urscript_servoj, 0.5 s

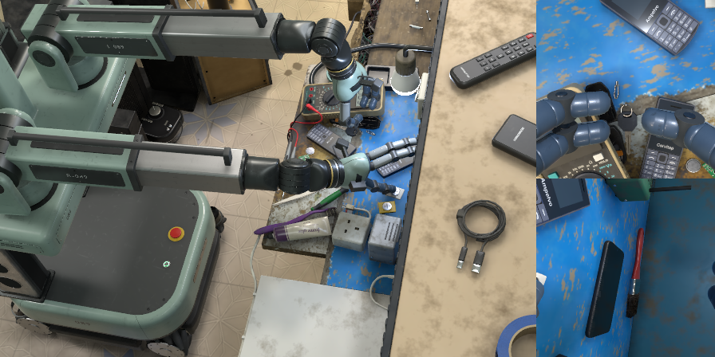R joints -5 87 194 49 -30 -55, 859 -9 88, 81 45 -38, 33 19 93, 126, tips 0 -74 146, 12 74 147, -12 74 147. L joints -5 100 235 0 -85 74, 759 115 95, 27 -2 -96, -34 -94 -8, 21, tips 0 20 130, 12 -18 131, -12 -18 131. Torso joints 464. Camera 995 -985 1614, -23 50 -84, 97 23 -13
servoj([-0.0850, 1.5151, 0.194, 0.8531, -0.5236, -0.9548]) # right
rq_move(0) # right
set_thumb([0.000, -0.074, 0.146]) # right
set_index([0.012, 0.074, 0.147]) # right
set_middle([-0.012, 0.074, 0.147]) # right
servoj([-0.0786, 1.7489, 0.235, -0.0047, -1.4755, 1.2929]) # left
rq_move(213) # left
set_thumb([0.000, 0.020, 0.130]) # left
set_index([0.012, -0.018, 0.131]) # left
set_middle([-0.012, -0.018, 0.131]) # left
set_torso([0.464])

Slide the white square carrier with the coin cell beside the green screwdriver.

servoj([-0.0225, 1.5070, 0.166, 1.0920, -0.8066, -1.2719]) # right
set_thumb([0.000, -0.088, 0.139]) # right
rq_move(211) # left
set_thumb([0.000, 0.019, 0.129]) # left
set_index([0.012, -0.019, 0.131]) # left
set_middle([-0.012, -0.019, 0.131]) # left
